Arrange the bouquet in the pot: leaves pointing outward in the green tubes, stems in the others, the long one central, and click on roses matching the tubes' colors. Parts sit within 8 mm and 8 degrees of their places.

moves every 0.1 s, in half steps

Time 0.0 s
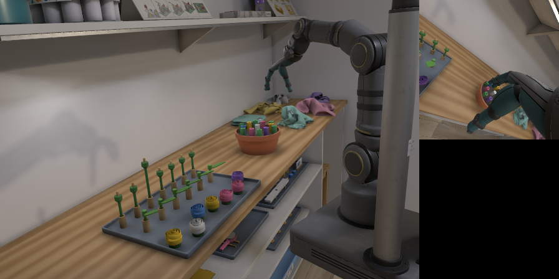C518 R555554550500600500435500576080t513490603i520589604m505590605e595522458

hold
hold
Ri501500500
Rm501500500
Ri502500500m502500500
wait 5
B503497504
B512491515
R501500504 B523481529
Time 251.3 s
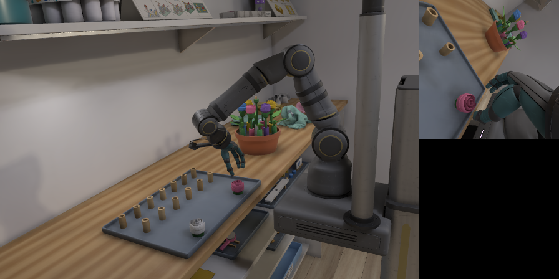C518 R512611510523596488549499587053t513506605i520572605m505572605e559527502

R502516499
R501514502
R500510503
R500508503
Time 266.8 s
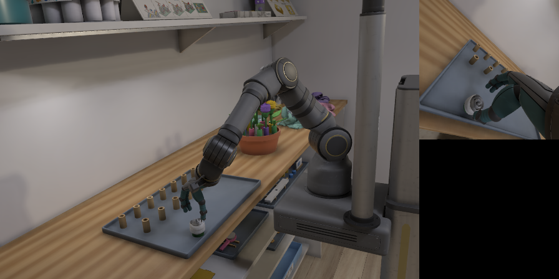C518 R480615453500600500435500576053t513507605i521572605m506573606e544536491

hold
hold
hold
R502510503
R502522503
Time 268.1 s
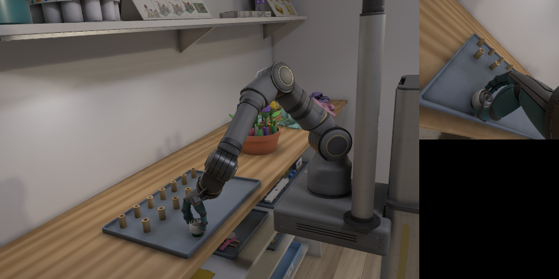C518 R480623453500600500435500576042t513512605i520566605m505566606e541538490

Rt500504500i500495500m500494500
Rt500499500i500501500m500494500
R501498502t501511498i500495499m500495498
Rt502524495i499490498m500491496
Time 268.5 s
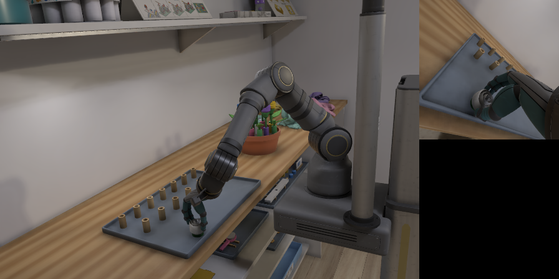C518 R480623453500600500435500576038t513512604i520564605m506563605e541539490

Rt502526494i499489498m499490496
Rt501522495
Rt501523495i499488498m500488497
R501490504
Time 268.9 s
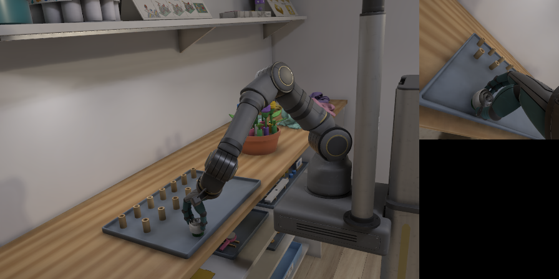C518 R480623453500600500435500576037t513514604i520563605m505563605e541538490

R500474507
R500458527
R499446554500504500500
R500444588500506500500
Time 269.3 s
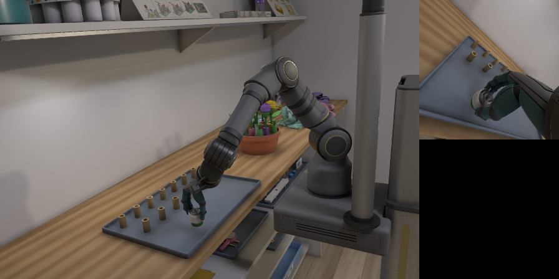C518 R480618456500600500436500577037t513514604i521563605m506563605e545535492

R502444611500510500500t502525494i498488498e564458546
R504448627500510500500t502528492i498486497m499487496
R507452632500512500500t503531490i498484496m499485495
R511454634500512500500t503533490m499484495
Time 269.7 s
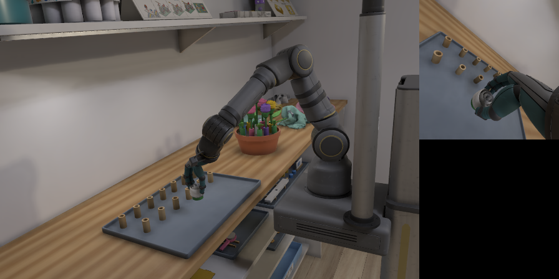C518 R481608477500600500440500580036t513514604i520563605m505563605e557528499

R513454633500512500500t503532490i498483496
R515454633500510500500
R518454634502510499500
R523454633502512499500
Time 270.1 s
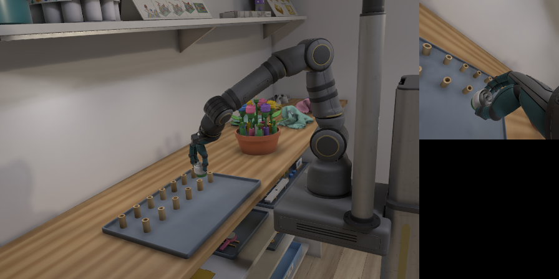C518 R484600502500600500446500584036t513514604i520563605m505563605e570524499

R526454631502512499500
R529454631500512500500
R532454629500510500500
R536454628500512500500
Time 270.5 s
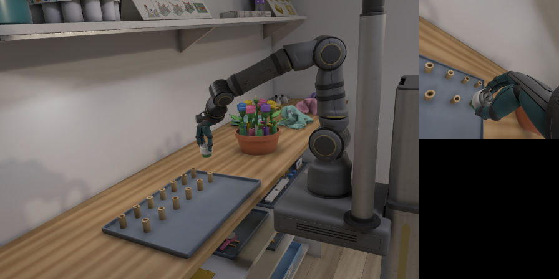C518 R490592524500600500452500588036t513514604i520563605m505563605e579523496

R538454627500512500500
R541454628500512500500
R544454625502510499500
R549454625502510499500
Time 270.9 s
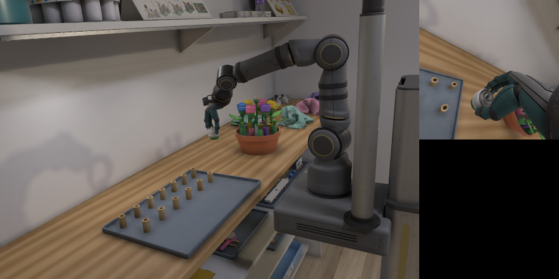C518 R497584546500600499458501591036t513514604i520563605m505563605e582523496

R552454622502512499500
R553454621500512500500
R555456620500512500500
R560456620500512500500
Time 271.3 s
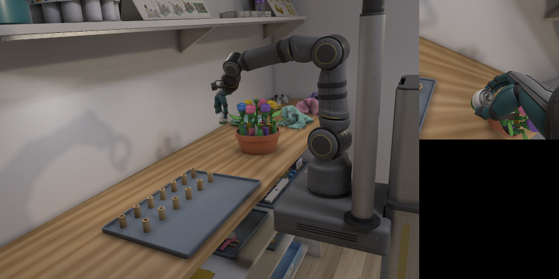C518 R506576567500600499464501593036t513514604i520563605m505563605e582523498

R563456617502512499500
R566454615502510499500
R569454615502510499500
R572456613500512500500
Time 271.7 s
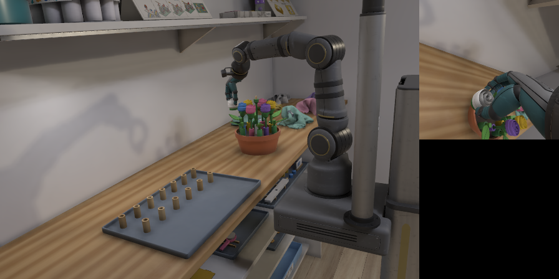C518 R518568586501600499470501596036t513514604i520563605m505563605e580523502

R575456611500512500500
R575458606500512500500
R573458600502510499500
R569464591502510499500
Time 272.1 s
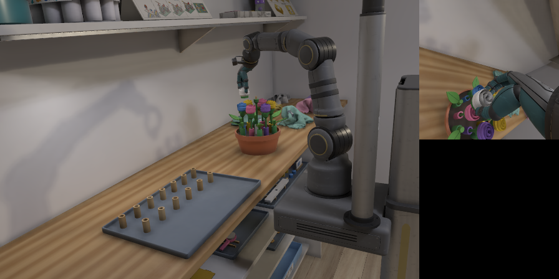C518 R531561604501600499477501597036t513514604i520563605m505563605e576524510

R562468578502508499500
R554476567500506500500
R545484554500504500500
R534492542
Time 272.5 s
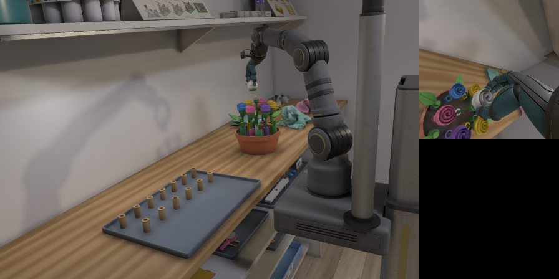C518 R541557616501600499481501598036t513514604i520563605m505563605e574526518

R523500530
R514506517503502500500
R506512508
R502512503
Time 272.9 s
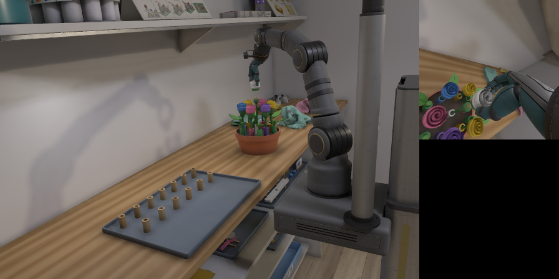C518 R543558619501600500481500598036t513514604i520563605m505563605e574527520

R498512501500500500500
R498510501
R498508501
R500506500
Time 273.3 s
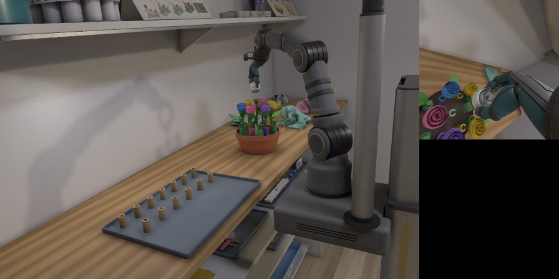C518 R543560619501600500481500598036t513514604i520563605m505563605e574527520

R500504500
hold
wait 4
R497502500
hold
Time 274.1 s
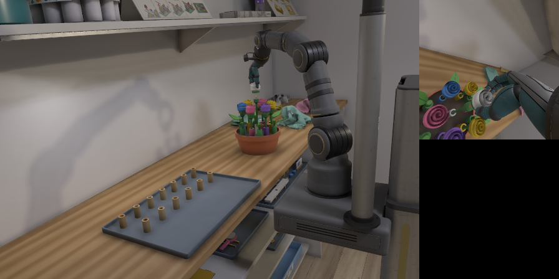C518 R543560619501600500481500598036t513514604i520563605m505563605e574527520

hold
Rt502532490m500485495
R500498500
hold
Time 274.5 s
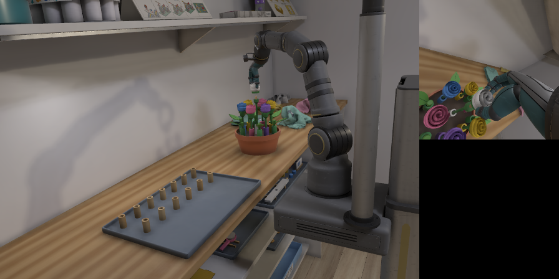C518 R543561618501600500481500598036t513514604i520563605m505563605e574527520

R500500500
R502506499500500503500
R503514498499502506500
R505520497499502506500t502525493i499487497m500488497
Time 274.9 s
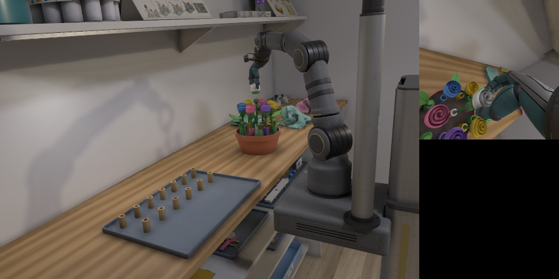C518 R543561618499600499482500598036t512514604i520563605m505563605e575526519

R503524498t501523494i499488497m500490497
R500526500
R498524501
R498524501
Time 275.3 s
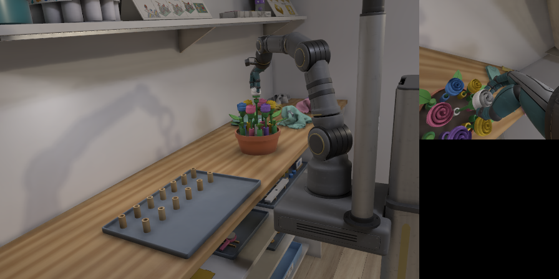C518 R544566618498600499482500598037t511514604i521563605m506563605e575526518

R500524500
R500520500t503523495i498488498m499489497
R500518500t504525494m499488497
R500516503t504528492i498486497m499487496
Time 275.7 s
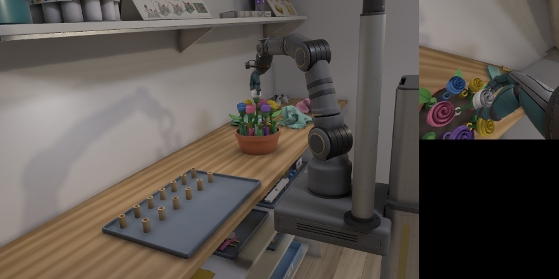C518 R544568618498600500482499598036t511514604i520563605m505563605e575526518

Rt504531491i498484497m500485496
R500508503t504532490i498483496m500485495
R498500501
R498492501
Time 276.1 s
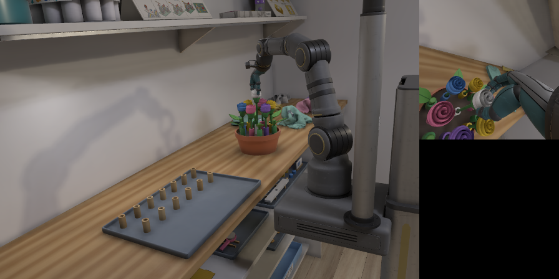C518 R544568618498600500482500598036t512514604i520563605m506563605e575526518

R498486501
R498484501
hold
hold
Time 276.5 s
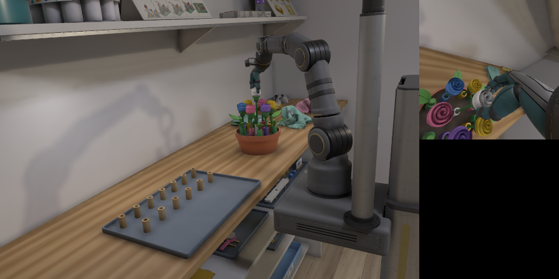C518 R544566618498600499482500598036t512514604i520563605m506563605e575526518

hold
hold
R500506500
R500512500t504525494i498487497m499489497
R500514500t501509499i499496499m500496499
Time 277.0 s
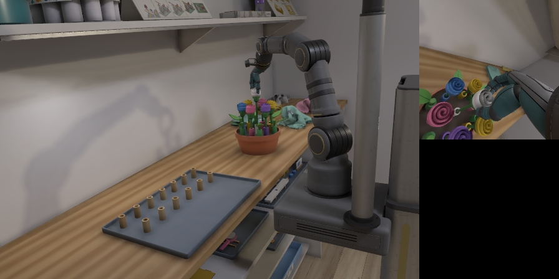C518 R544566618498600499482500598036t512514604i520563605m506563605e575526518

R498510501t499500500i500501500m500501500
Rt499499500
Rt499499500i500502500m500502500
Rt500498500i500502500m500502500
R501498502t500495499i500506500m500506500
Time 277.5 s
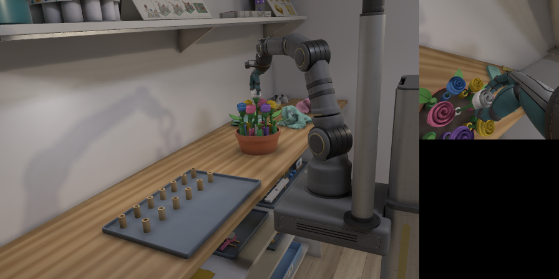C518 R544568618498600499482500598042t512511605i520566605m505566605e575526518

R501482502t500494500i500507500m500507500
R500464500i500505500m500505500
R495450493t501498500
R487448482t501500500
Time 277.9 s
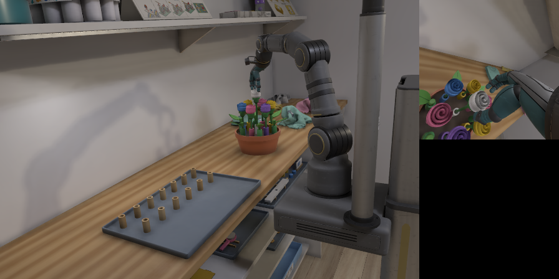C518 R544564618498600499482500598054t512505604i520572605m506572605e575526518

R471452455
R455460429t500501500
R446470409
R442478404
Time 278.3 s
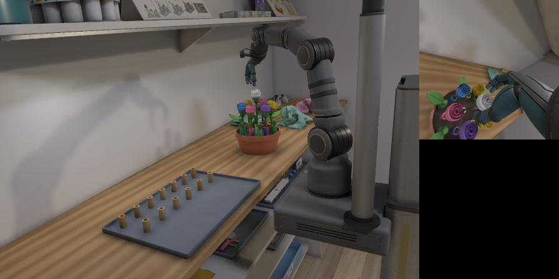C518 R537556607498600500482500598053t513506604i520572605m506572605e577524512

R445488411
R452494421
R460500436
R469506449
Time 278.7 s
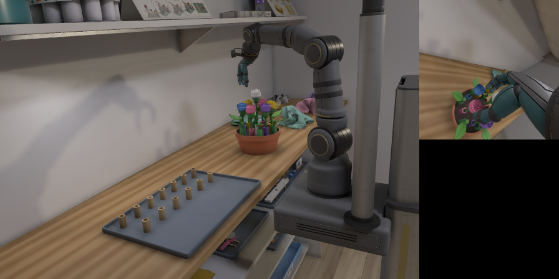C518 R529554593498600500482500598053t513506604i520572605m506572605e580523504

R477512464
R486514480
R494510492
hold
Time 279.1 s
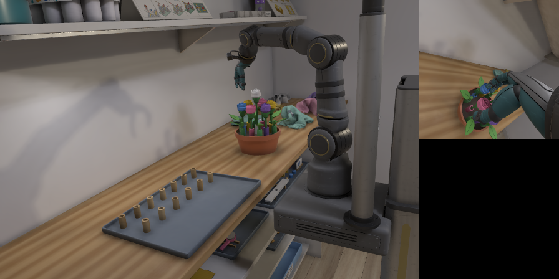C518 R526556588498600500482500598053t513506604i520572605m506572605e581523502

R498502501
hold
hold
hold
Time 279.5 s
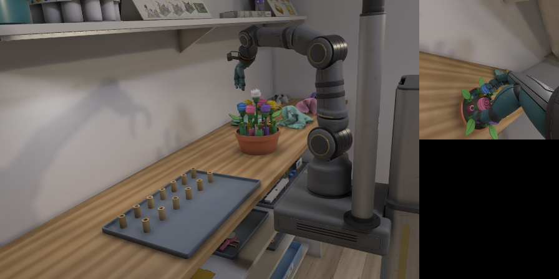C518 R525556588498600499482500598053t513506604i520572605m506572605e581523502

hold
hold
hold
hold
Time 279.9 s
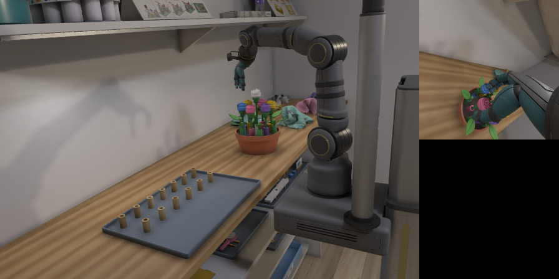C518 R525556588498600499482500598053t513506604i520572605m506572605e581523502

done
